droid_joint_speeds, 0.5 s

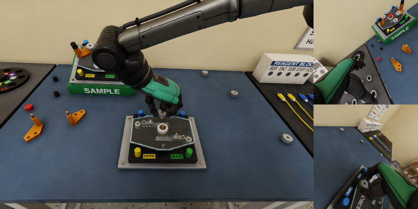R joints 134 21 -122 105 106 -104 165, 455 -134 72, 1 -3 -100, -7 -100 3, 19, tips 14 29 124, 24 63 126, 6 64 126, -10 43 56, -22 41 51. L joints 56 84 -23 117 82 -76 21, 496 345 154, 0 0 -100, -99 17 0, 96, tips 15 12 123, 21 -106 124, 4 -106 125, -13 -107 122, -28 -104 102. Torso joints 181. Base. Head -16 32. Camera 175 -25 380, 69 -23 -69, -26 -96 5

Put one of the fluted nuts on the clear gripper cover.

[0.12, 0.13, -0.01, 0.33, -0.34, 0.18, -0.45, 0.77, -0.003, -0.028, 0.006, 0.002, 0.017, 0.004, 0.001, 0.017, 0.006, 0.000, 0.000, 0.000, 0.000, 0.000, 0.000, 0.01, 0.00, 0.00, 0.01, 0.00, -0.01, 0.01, 0.00, 0.000, 0.000, 0.000, 0.000, 0.000, 0.000, 0.000, 0.000, 0.000, 0.000, 0.000, 0.000, 0.000, 0.000, 0.000, -0.001, 0.000, 0.000, 0.000, 0.00, 0.00]
